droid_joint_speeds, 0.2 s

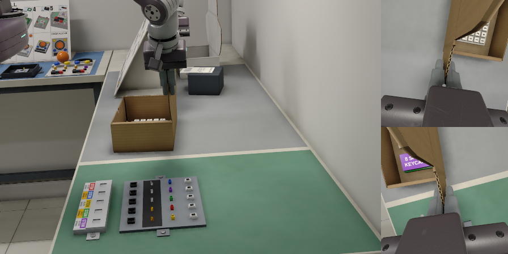R joints 4 61 -4 79 -150 -49 64, 566 -136 178, 0 38 -92, 100 2 1, 6. L joints 6 62 -7 83 -149 -48 63, 560 157 177, 2 -38 -93, -100 -2 -1, 6. Torso joints 801. Base. Camera 674 -1298 513, -5 93 -35, 100 4 -4

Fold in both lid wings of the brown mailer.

[0.01, -0.31, 0.17, 0.48, 0.39, 0.53, 0.05, 1.00, -0.01, -0.28, 0.14, 0.46, 0.37, 0.52, 0.08, 1.00, 0.000, 0.000, 0.000, 0.00]
